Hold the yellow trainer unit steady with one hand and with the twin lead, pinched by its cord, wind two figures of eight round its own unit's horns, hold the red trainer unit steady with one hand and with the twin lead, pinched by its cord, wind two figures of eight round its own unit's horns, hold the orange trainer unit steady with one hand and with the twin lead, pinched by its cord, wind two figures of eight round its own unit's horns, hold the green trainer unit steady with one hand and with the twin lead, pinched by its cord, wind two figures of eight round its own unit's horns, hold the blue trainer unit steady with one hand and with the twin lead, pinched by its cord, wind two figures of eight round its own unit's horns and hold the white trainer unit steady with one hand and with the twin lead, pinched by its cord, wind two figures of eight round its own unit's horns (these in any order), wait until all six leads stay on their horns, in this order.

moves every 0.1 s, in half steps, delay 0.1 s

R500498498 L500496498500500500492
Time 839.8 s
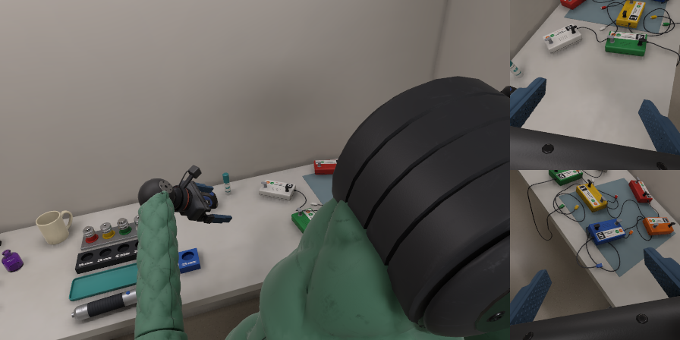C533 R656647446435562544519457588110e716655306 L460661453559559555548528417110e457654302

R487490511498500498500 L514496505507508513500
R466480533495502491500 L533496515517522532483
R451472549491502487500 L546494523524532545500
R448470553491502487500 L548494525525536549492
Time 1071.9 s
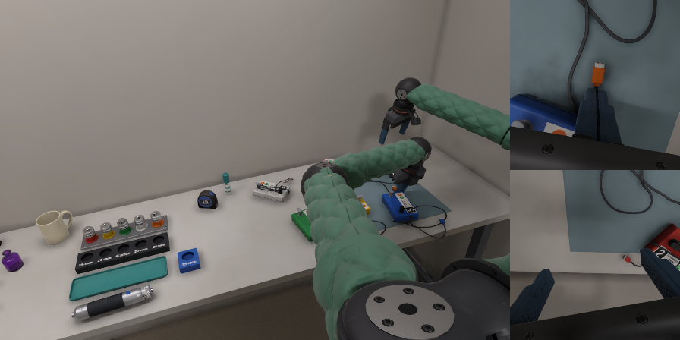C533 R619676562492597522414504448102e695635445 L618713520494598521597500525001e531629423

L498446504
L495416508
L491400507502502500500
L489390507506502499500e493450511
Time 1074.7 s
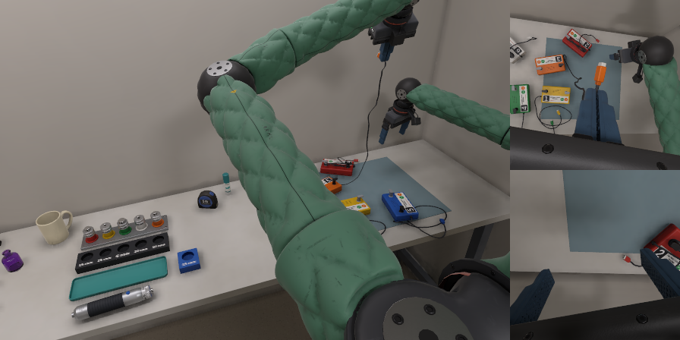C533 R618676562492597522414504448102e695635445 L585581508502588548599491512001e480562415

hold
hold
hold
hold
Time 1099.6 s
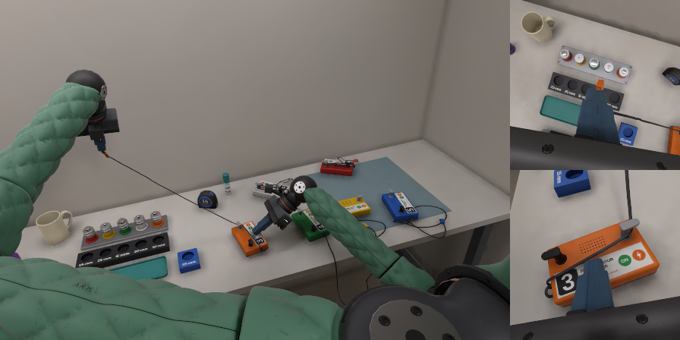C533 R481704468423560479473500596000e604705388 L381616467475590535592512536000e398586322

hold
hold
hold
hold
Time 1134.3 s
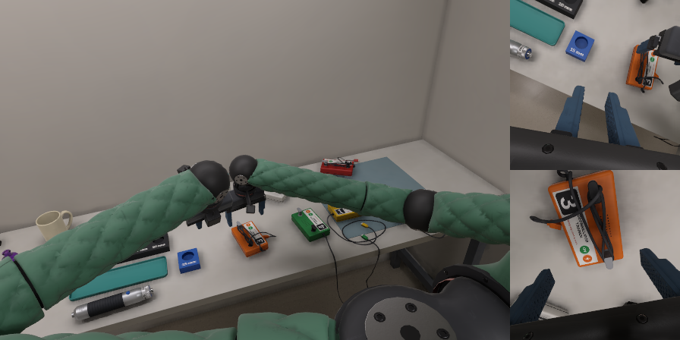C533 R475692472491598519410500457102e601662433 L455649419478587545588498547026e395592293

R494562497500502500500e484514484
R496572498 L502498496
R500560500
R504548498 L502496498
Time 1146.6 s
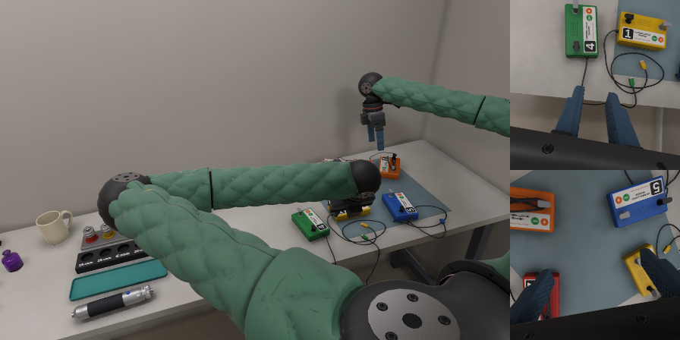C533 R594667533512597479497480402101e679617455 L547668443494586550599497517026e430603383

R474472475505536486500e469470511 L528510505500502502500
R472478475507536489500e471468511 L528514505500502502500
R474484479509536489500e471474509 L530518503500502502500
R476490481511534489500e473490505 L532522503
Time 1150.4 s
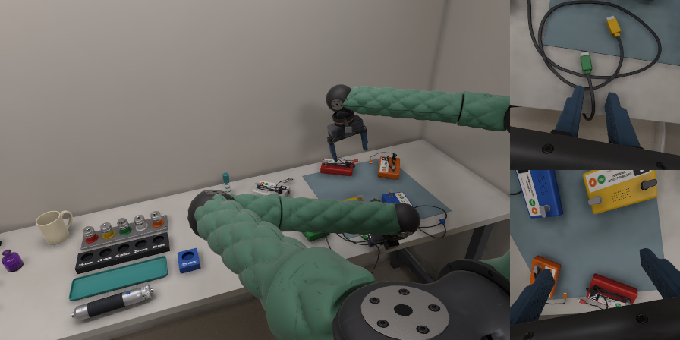C533 R569666519521598502404521480101e669610458 L578713456490587549598500520026e464631404

L498498498500500500474
hold
hold
hold
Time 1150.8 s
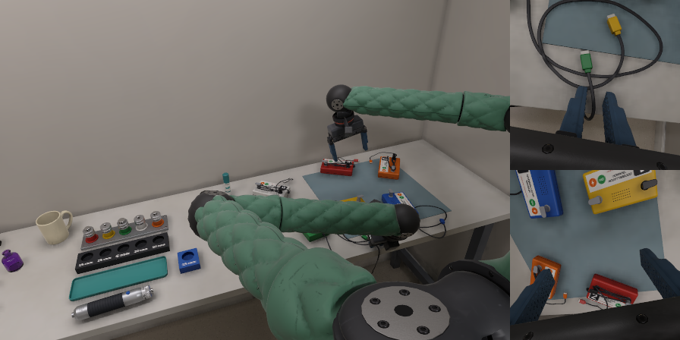C533 R569667519521598502404521480101e669610458 L578713456490587549598500520010e464632404

hold
hold
L498494496
L498472498
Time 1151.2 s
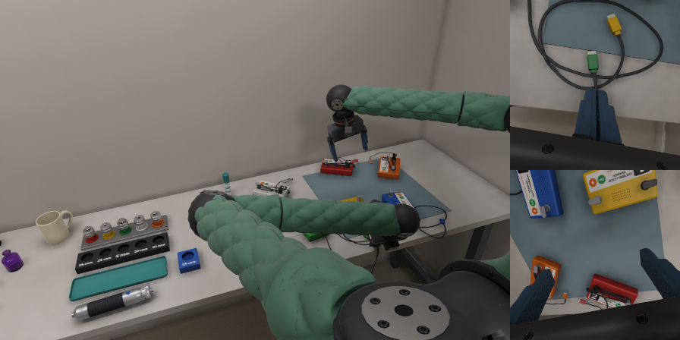C533 R569666519521598502404521480101e669610458 L578713456490587549598500520001e464632404

L500444498
L496418498
L490402495500498500500
R498496496502498502500 L480392496500496498500
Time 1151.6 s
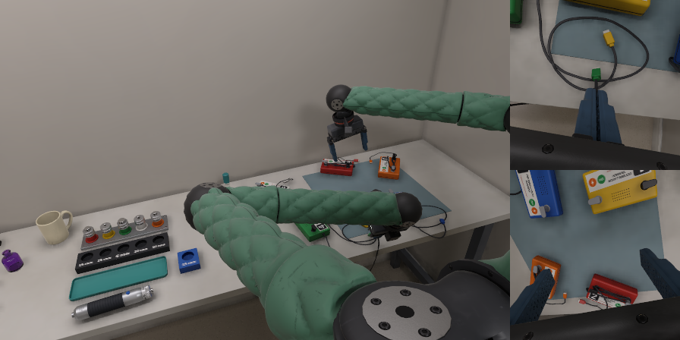C533 R568667519521598502404521480101e669610458 L577700455490587549598500520001e463627405

R498496496504498504500 L471392493500496498500
R498496498506496505500 L463394492500494498500
R500496498506496505500 L461396490500494496500
R500498498505496507500 L457396490498494496500
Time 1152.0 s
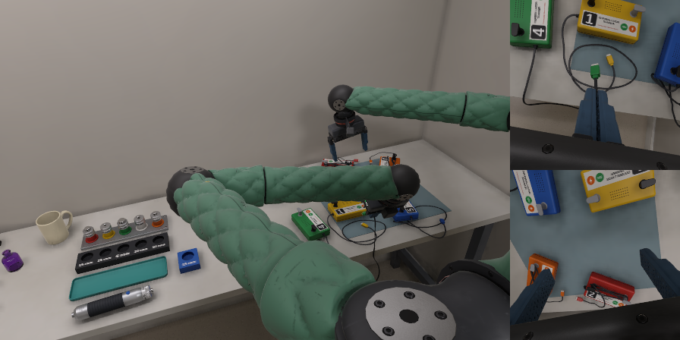C533 R568666519519598505404519478101e671611458 L571678454490587549597498523001e456615404

R500498498505496507500 L455392489498494498500
R498498496505496507500 L457392492500494498500
R498496498503496506500 L459396492500492498500
R500496498504496504500e498502500 L459396490498492496500
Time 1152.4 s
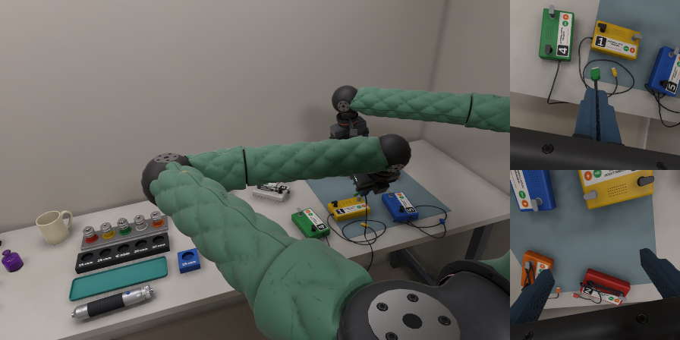C533 R568667519514599509404516476101e674611457 L562656453490587548596496527001e447603399

R500496498506496505500 L457392490498494496500e463442470
R498498496505498507500 L455394491500494498500
R497498494505498507500 L457394490500494498500
R489502489505496507500 L455396489
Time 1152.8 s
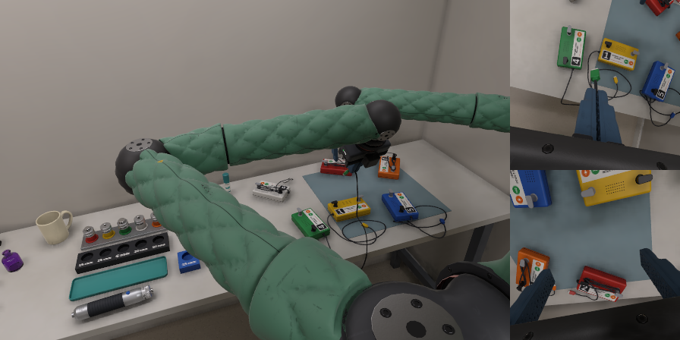C533 R568667519510599513404513475101e677611456 L553635452490588547595494532001e439590393

R480506480505496507500 L451400491498496498500
R467514466507498507500 L446402493498498498500
R456520455507498507500 L441400490
R449524447507498507500e474522501 L441404488500504500500
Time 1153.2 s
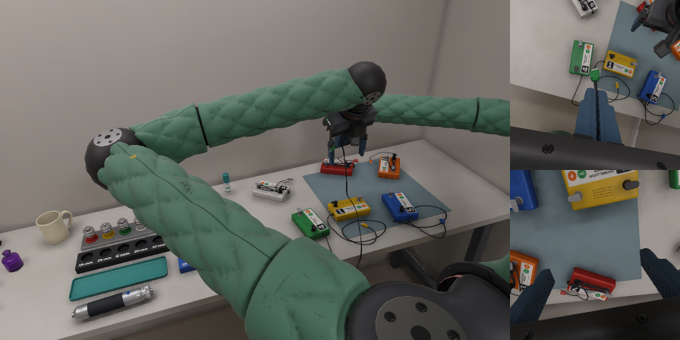C533 R564669516505598517404510473101e678614456 L544616450490588546594493534001e431580384

R447522446509498507500 L441404490
R445522444509498507500 L441404492500504502500
R447526444507498509500 L441406492498504502500
R449526447507498509500 L443406492e476470457
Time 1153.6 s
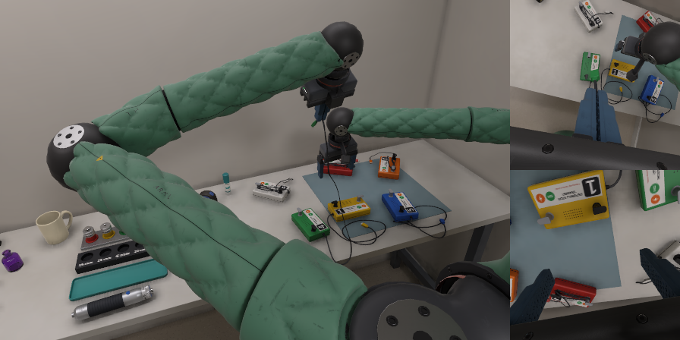C533 R552675503499597524404506472101e675618456 L529594449491588546595493531001e423571373

R445528444507496509500 L446404493500502500500e480468460
R438538435509494509500 L459404492500502500500
R435548431511490509500e456538498 L471410493500502500500
R435554431511486509500 L486418497
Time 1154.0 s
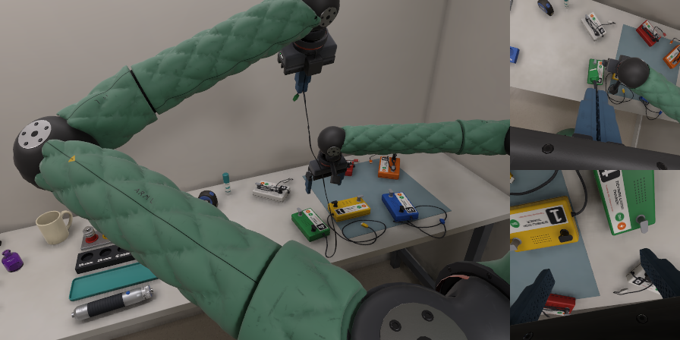C533 R539683491493595530405502469101e669624455 L519574447493589546595493529001e419564364

R442552438509484507500 L498430500
R464536458506490505500 L504454500
R488512483
hold
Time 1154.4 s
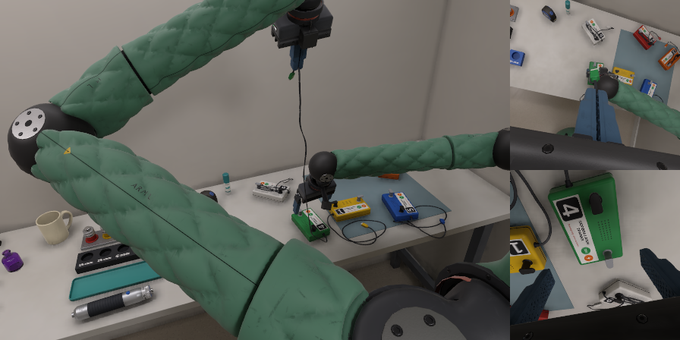C533 R529692481486593534408501462101e662631455 L517563447493589545595493529001e420558363

hold
L504496496
hold
R504496500 L506496499
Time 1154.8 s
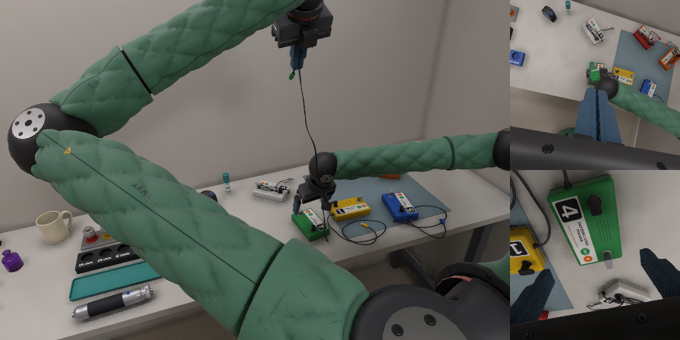C533 R529692481486593534408500462101e662631455 L517563447492589546595493529001e420558363

R506496501 L510496499
R506496501
L506496497
hold
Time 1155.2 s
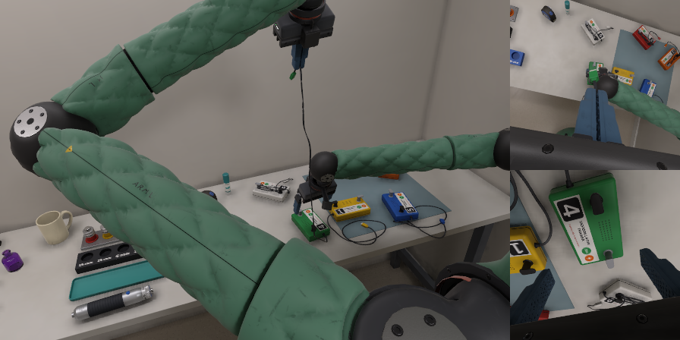C533 R529692481486593534408500462101e663631455 L518563447492589546595493529001e420558364

hold
hold
hold
hold
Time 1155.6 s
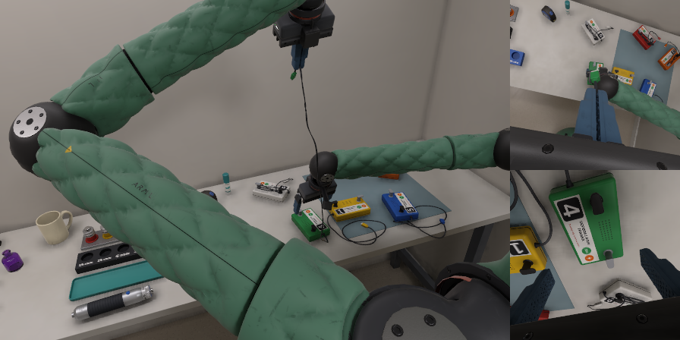C533 R529692481486593534408500462101e663631455 L518563447492589546595493529001e420558364

hold
hold
hold
hold
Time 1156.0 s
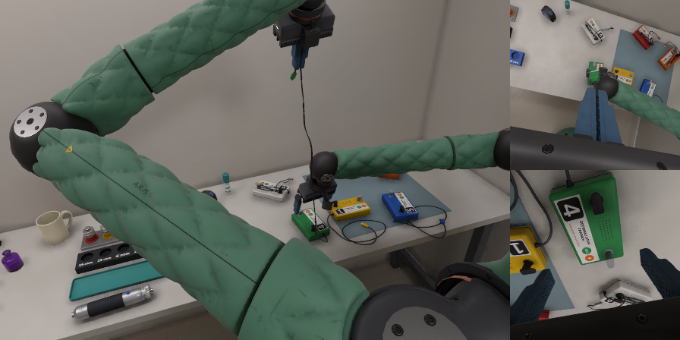C533 R529692481486593534408500462101e663631455 L518563447492589546595493529001e420558364

hold
hold
hold
hold
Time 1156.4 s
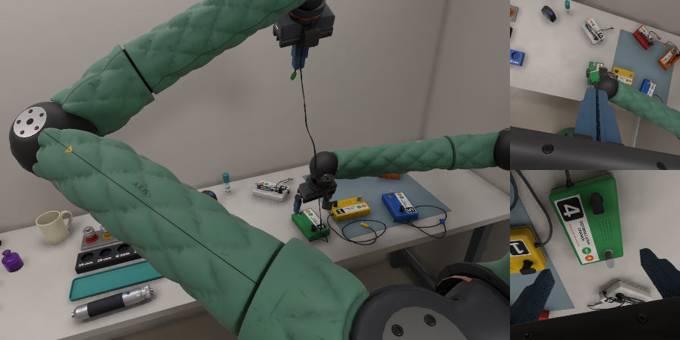C533 R529692481486593534408500462101e663631455 L518563447492589546595493529001e420558364

R498530498500498500500
R494562497e483534490
R496572496e485538488
R498560498e487530491
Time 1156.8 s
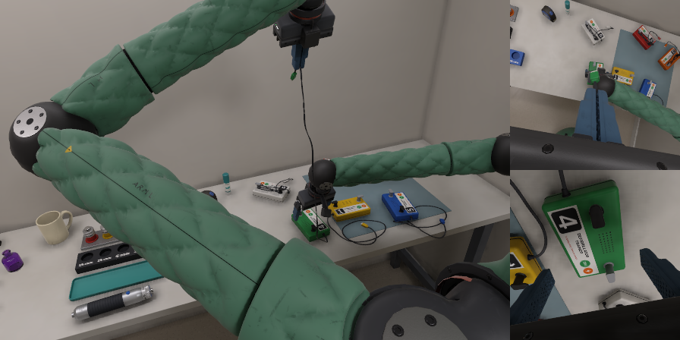C533 R528700481486593534408500461101e662635454 L518563447492589546595493529001e420558364

R502550496
R502532498
R502518498
hold
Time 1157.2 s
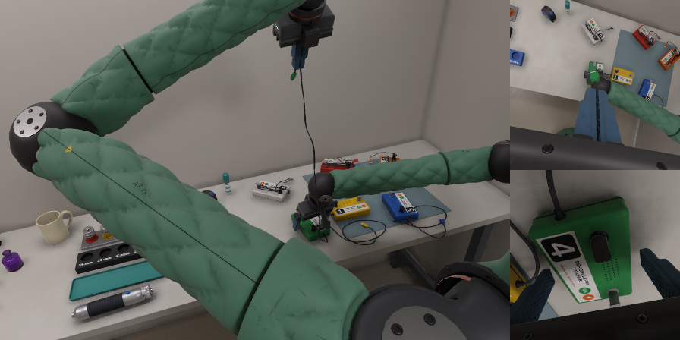C533 R528710481486593534408500461101e661640452 L518563447492589546595493529001e420558364

hold
R502496498500500502467
hold
hold
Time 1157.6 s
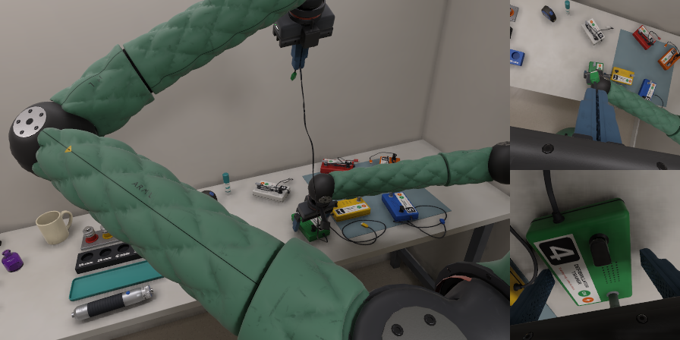C533 R528710481485593534408500461100e661640452 L518563447492589546595493529001e420558364

hold
hold
hold
hold
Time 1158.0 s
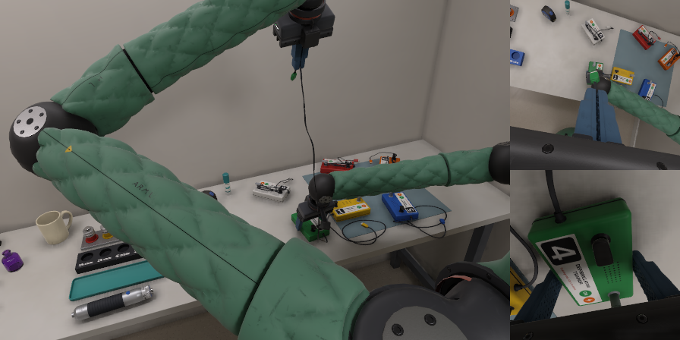C533 R528710481485593534408500461079e661640452 L518563447492589546595493529001e420558364

hold
R490474495 L492478497
R473454489 L474462495500500502500
R442458480e435488507 L445466490500498504500e481500470
